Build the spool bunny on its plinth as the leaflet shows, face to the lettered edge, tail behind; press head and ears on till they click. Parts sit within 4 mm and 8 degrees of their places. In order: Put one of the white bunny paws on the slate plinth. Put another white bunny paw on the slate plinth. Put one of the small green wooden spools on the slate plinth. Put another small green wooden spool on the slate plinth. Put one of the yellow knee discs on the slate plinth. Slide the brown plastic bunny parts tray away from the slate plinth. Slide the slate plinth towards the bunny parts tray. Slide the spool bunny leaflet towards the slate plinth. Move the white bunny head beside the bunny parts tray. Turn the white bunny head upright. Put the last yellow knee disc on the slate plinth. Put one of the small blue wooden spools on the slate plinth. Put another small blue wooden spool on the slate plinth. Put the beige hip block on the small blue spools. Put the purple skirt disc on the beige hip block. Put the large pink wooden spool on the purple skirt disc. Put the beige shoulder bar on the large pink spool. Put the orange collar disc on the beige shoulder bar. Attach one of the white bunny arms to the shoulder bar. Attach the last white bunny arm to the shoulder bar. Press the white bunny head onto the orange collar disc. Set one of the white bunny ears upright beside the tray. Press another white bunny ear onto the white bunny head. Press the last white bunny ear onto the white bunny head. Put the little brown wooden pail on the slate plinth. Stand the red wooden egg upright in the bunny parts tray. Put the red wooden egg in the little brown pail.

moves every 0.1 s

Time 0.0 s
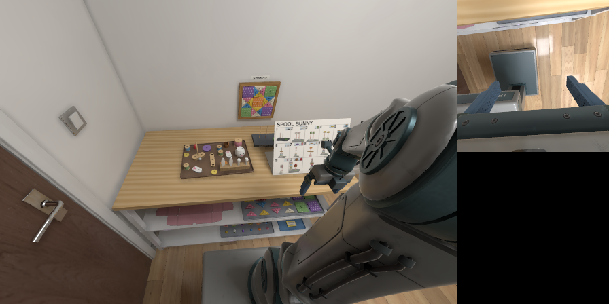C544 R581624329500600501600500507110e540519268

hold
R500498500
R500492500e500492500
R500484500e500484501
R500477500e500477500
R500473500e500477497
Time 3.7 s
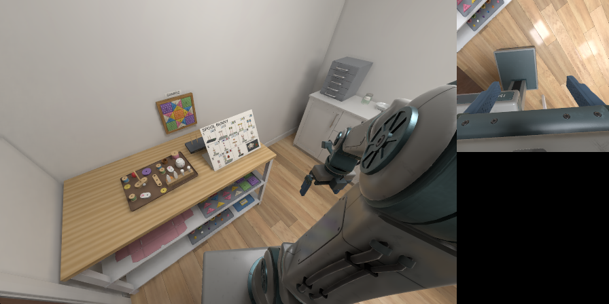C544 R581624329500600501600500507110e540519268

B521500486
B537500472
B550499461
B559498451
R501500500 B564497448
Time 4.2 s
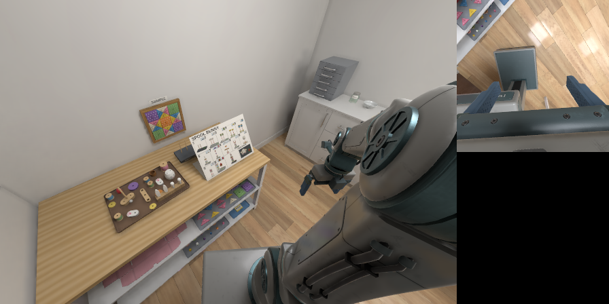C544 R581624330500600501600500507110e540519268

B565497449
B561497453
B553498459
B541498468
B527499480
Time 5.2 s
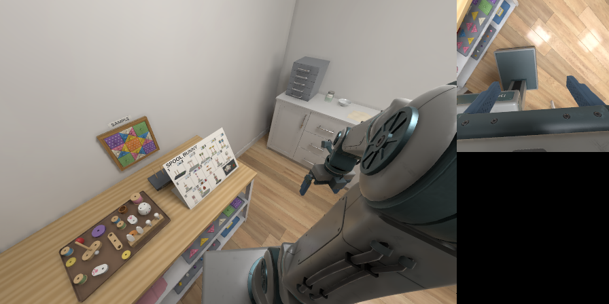C544 R580624330500600501600500507110e540519268

B515500554
B517500563
B520501572
R499501501 B521501578
B523501584
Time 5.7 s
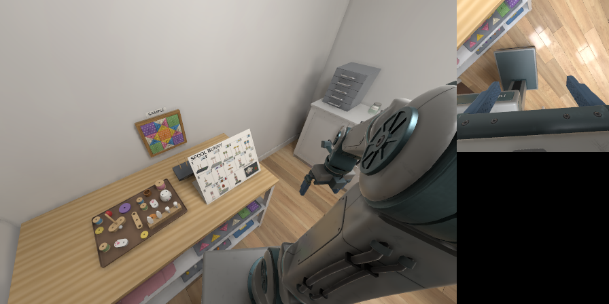C544 R580624330500600501600500507110e540519268

R499500500 B523501586
B524502589
B523502589
B523502585
B521502579
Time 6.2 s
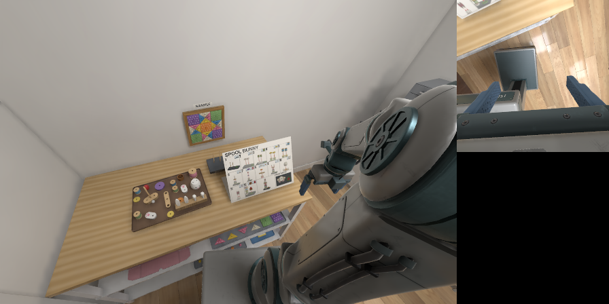C544 R580624330500600501600500507110e540519269

B520501573
B518501565
B515501555
B512501545
B509500533
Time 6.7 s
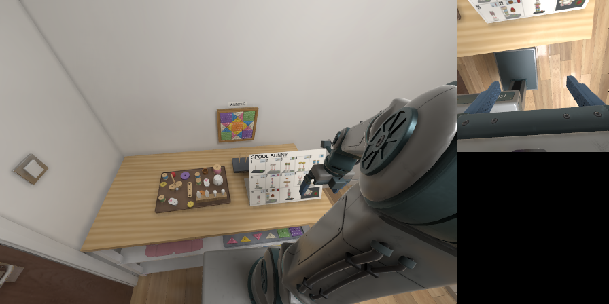C544 R580624330500600501600500507110e540519268

R501500499 B506500520
hold
hold
hold
hold
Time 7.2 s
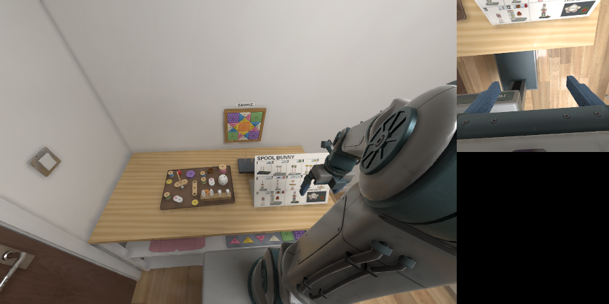C544 R580624330500600501600500507110e540519268

hold
B501500500
B509500499
B519500498
B524500497
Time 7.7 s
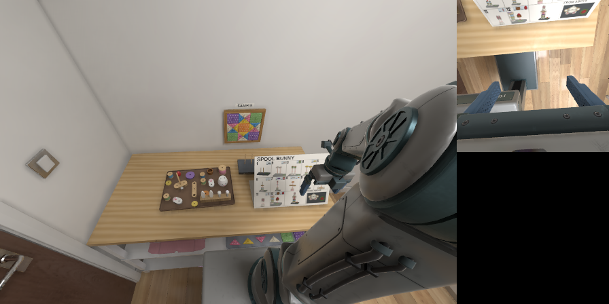C544 R580624330500600501600500507110e540519270

B518500498
hold
hold
hold
hold
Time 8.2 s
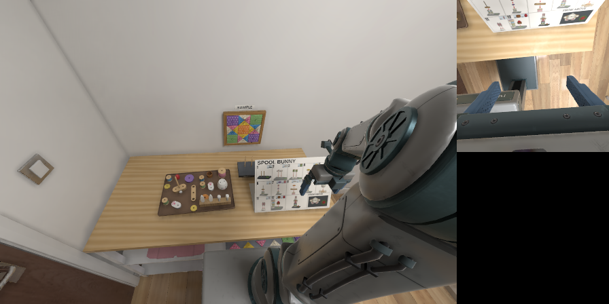C544 R580624330500600501600500507110e540519268

hold
hold
hold
hold
R493504504499503500500
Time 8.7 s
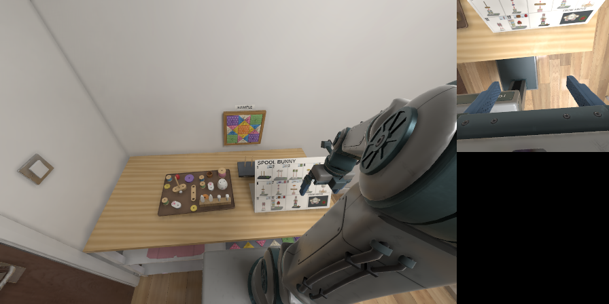C544 R580624330500600501600500507110e540519268

R486510509499506500500
R476517515498509500500
R469521519497512500462
R462525523496515500500
R459527525496516500500
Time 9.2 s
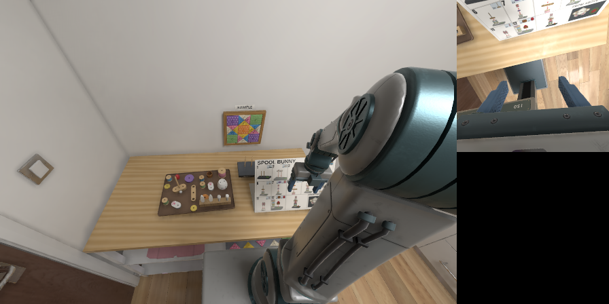C544 R568633337500600497599500490072e539519278

R458528526496517501500
R458527525497517501500
R458528525497517501500
R458528526497517501500
R458528526497517502500
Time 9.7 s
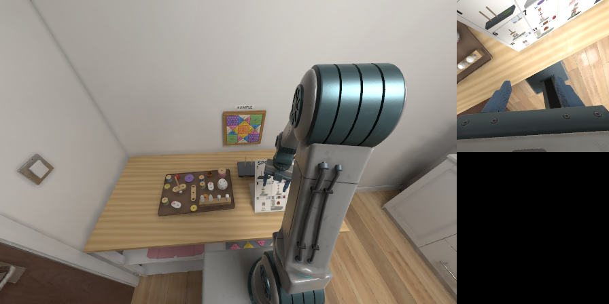C544 R547647350497599490592499461072e534524299

R458528527497517502500
R458528526497517503500
R457528526497517503500
R458527526498517503500
R457527526498516503500
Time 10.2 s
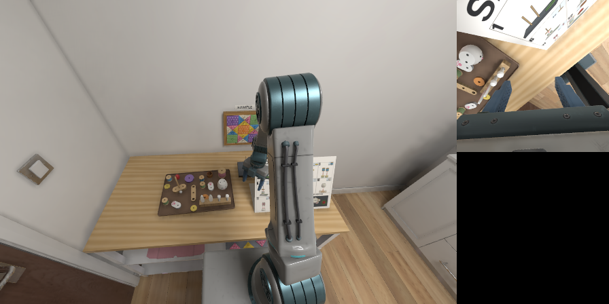C544 R528659362490599486579499438072e525534318

R458528527498517503500
R457528527498517503500
R458528527498517503500
R457527527498517503500
R458528528499517504500
